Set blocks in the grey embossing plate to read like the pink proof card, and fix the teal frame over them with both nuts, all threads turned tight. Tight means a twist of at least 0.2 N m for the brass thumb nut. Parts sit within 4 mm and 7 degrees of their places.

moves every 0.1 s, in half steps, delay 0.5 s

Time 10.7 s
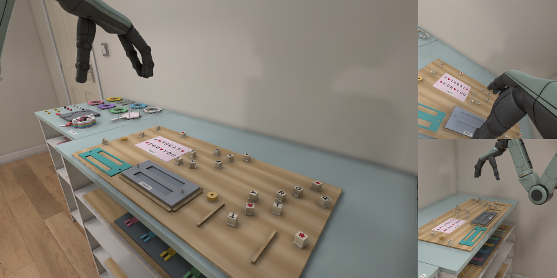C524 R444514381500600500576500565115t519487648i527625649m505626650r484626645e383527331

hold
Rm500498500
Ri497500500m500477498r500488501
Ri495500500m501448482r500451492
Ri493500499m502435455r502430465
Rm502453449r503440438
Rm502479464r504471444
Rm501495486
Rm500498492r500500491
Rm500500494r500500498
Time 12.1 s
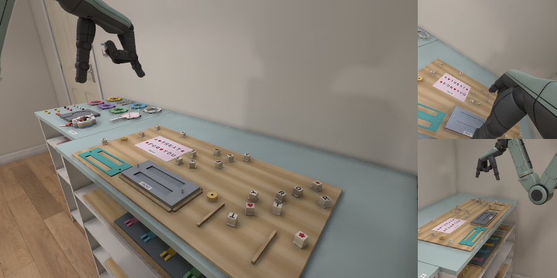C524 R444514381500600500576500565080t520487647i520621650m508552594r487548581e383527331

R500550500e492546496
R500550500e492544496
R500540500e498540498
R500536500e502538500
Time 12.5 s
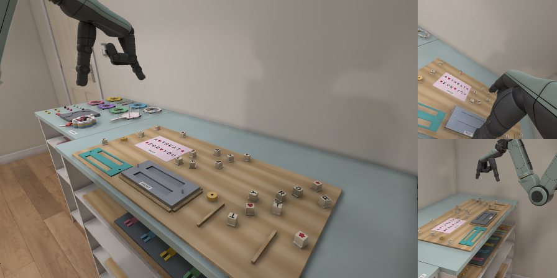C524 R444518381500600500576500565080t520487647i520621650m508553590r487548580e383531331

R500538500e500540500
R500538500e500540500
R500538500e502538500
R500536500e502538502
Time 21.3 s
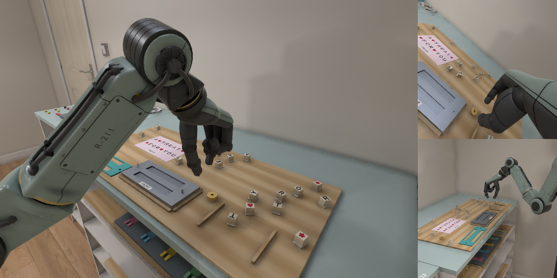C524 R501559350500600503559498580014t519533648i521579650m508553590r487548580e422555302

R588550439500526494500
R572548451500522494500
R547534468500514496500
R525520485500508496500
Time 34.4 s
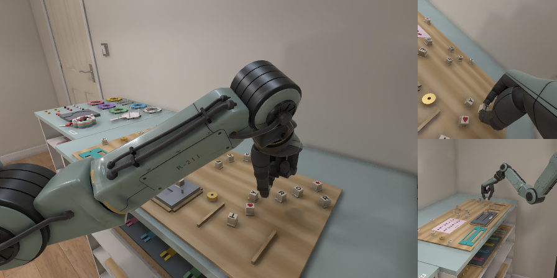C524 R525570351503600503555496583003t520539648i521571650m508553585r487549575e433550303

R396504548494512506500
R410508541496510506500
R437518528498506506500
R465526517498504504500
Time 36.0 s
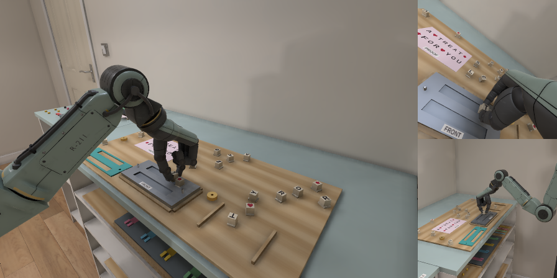C524 R476577372495600493571509570003t520539648i521571650m508553585r487549575e402561306

R498502494508500492500
hold
hold
hold
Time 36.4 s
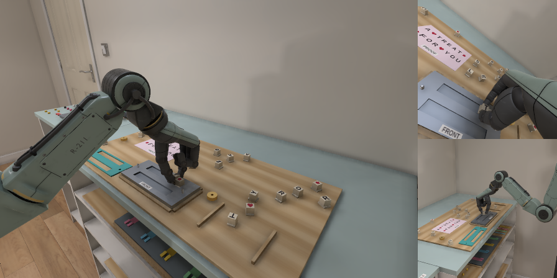C524 R477578372497600495571505570003t520539648i521571650m508553585r487549575e400561304

hold
hold
Rt499502500m500500499
Rt500501500i500499500
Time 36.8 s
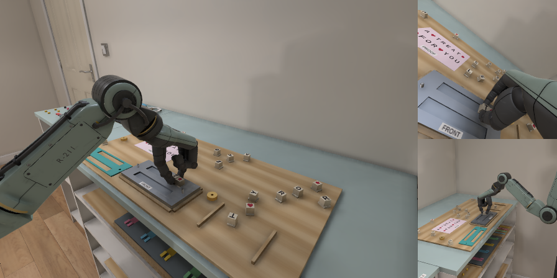C524 R476578372501600499572500570003t520539648i521571650m508553585r487549575e398562302

Rt501500500i500501500m500500501
Rt500500499m500500501
Rt500499500i500501500
Rt500498500i500501500
Rt500496500i499504500
Rt500497500
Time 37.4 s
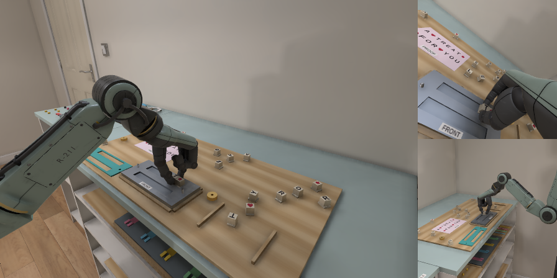C524 R476578372501600499572500570004t519539649i521571650m508553584r487549575e398562302

Ri499504500m500500502r500499502
Rt500501500r500499504
Rt500499500i500502500m500500503
R500490500t500498500i500503500r500500503
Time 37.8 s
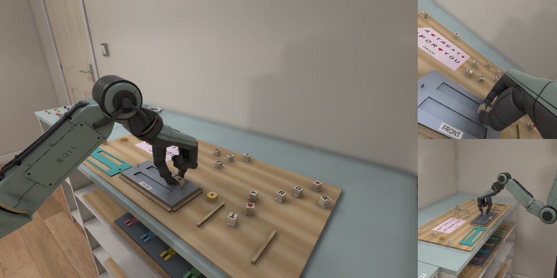C524 R476578372501600499572500570006t520537648i521572650m508553585r487549575e398562302

R500478500m500500502
R506470506502510502500
R516468513504524504500
R527480523508542504500
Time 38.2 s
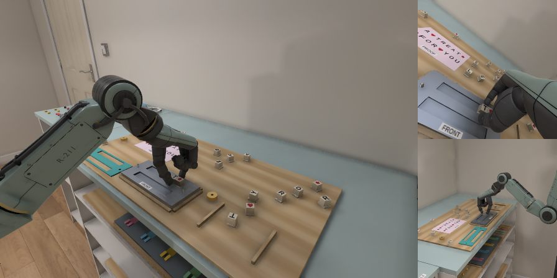C524 R476578372501600499572500570010t520535648i521576650m508553587r487548577e398562302

R537494531512558506500
R541498538514566505500
R541500538514570503500
R539500538514570501500
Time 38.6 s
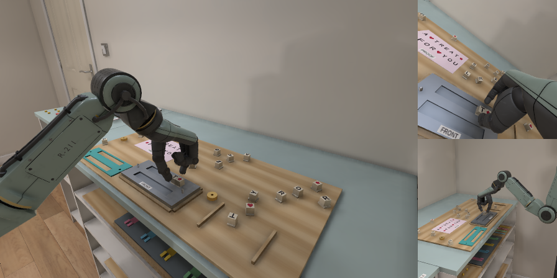C524 R477573373500600500575500566014t519533648i521579650m508553589r487549579e401561305

R539500538516568499500
R539500538516568497500
R538500540514568495500
R536500539512568492500
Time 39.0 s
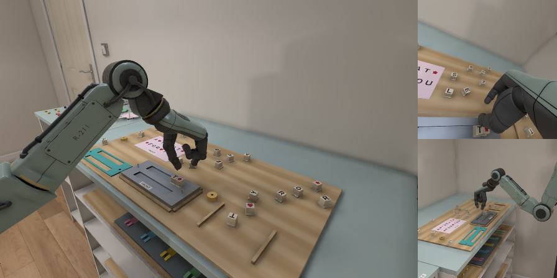C524 R485572380498599510597500526014t519533648i521579650m508553589r487549579e405559313

R536500539512568490500
R534500539512566490500
R531500535510558490500
R527500529506550490500
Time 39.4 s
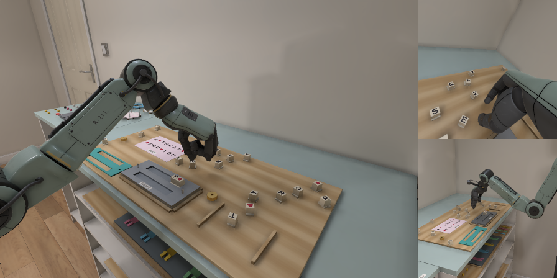C524 R495572389507598521596499473014t519533648i521579650m508553589r487549580e411554324

R523500527504544492500
R521504527504540492500
R519512523504536492500
R515520517504530494500
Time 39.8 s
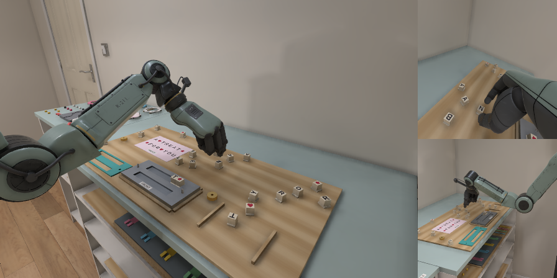C524 R503572398524594522571498429014t519533648i521579650m508553589r487549580e417544339

R510518510502518496500
R504514504
R500508500
hold
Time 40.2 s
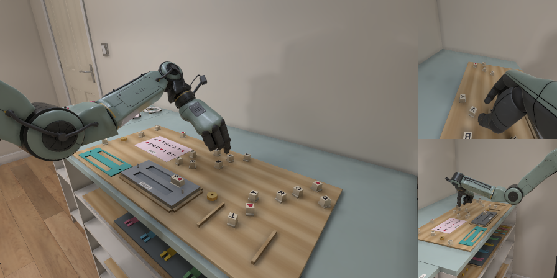C524 R509573404537592515543497410014t519533648i521579650m508553589r487549580e424532352

hold
hold
R510510500
R518518499500502502500
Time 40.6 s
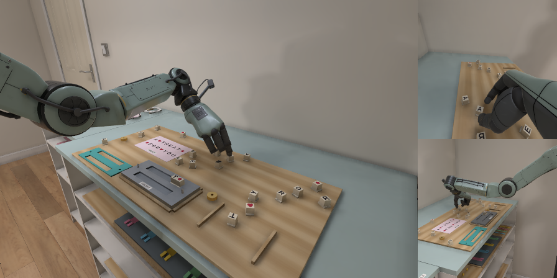C524 R511576405541590511533497405014t519533648i521579650m508553589r487549580e426528355

R518520499
R512516500
R504510500
R500506500t500502500i500498500
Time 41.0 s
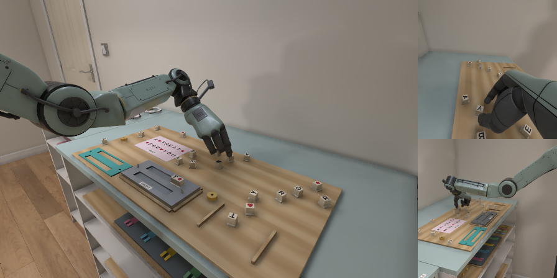C524 R512577405541590512533497406014t519533648i521579650m508553589r487549580e426527355

Rt500505500i500495500
Ri500495500
Rt500504500i500494500
Rt500503500i501494500
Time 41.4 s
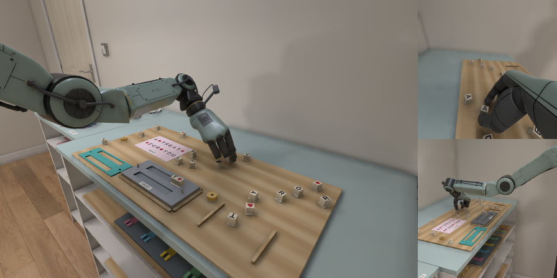C524 R515581405540591511532498405014t519533648i521579650m508553589r487549580e429524357

Rt500503500i501494500
Rt500504500
Rt500502499i500496498m500499499r500500499
Ri500497498m500499497r500500497
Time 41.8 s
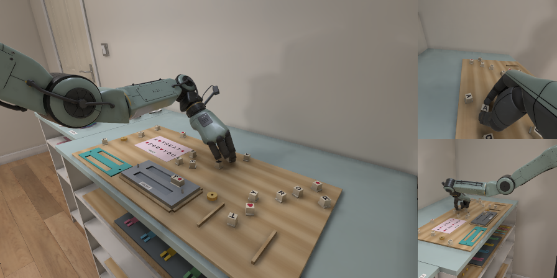C524 R515581405540591511532498405007t520538648i521574650m508553589r487549580e429524357

R500490500m500500496
R500478500t500503499r500500497
R498464498500496500500
R494456496500492500500i500498500m500500498r500501498
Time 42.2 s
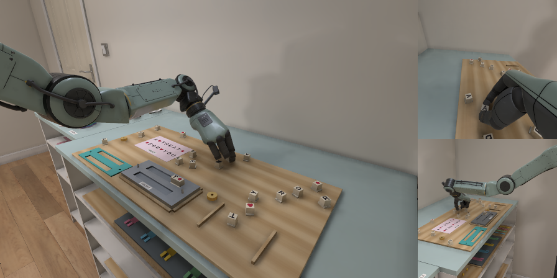C524 R515581405540591511532498405004t520539649i521570651m508553589r487549579e429524357

R488464490502484500500
R483478485502478500500
R481486481502474500500
R479490481502468500500
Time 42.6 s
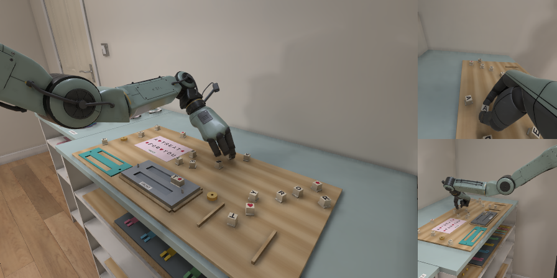C524 R514577405540591512533498406004t519538648i521570650m508553585r487549576e428525356

R475496477502462502500
R473500475502460502500
R471502473502458502500
R467502469502450502500
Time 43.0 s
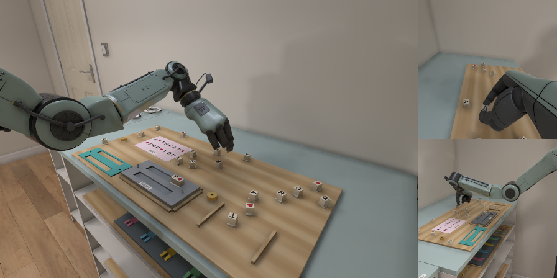C524 R511571403537591519548499412004t519538648i521570650m508553584r487550575e423536348

R463500467502442502500
R459500464502438502500
R455500462502434504500
R453500462502430506500
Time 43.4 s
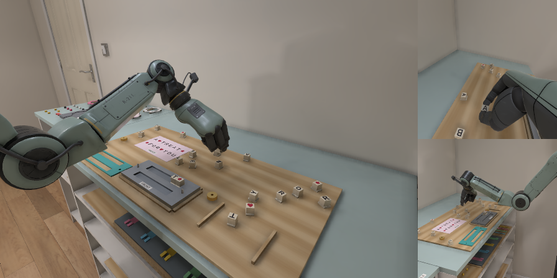C524 R504570398528591531572501431004t519538648i521570650m508553584r487550575e415548334

R455500462502430506500
R455500464500430506500
R455500466498430506500
R455502466498428506500
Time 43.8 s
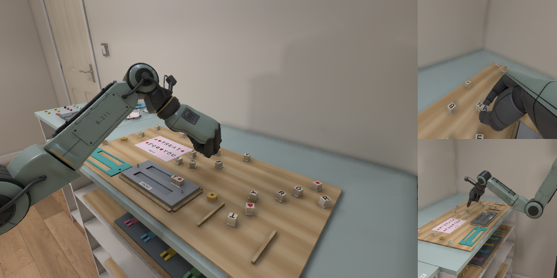C524 R494570391508591540596504472004t519538648i521570650m508553584r487550575e407557316

R457504468498432506500
R461506470498440506500
R471516479498454506500
R484528489498472504500
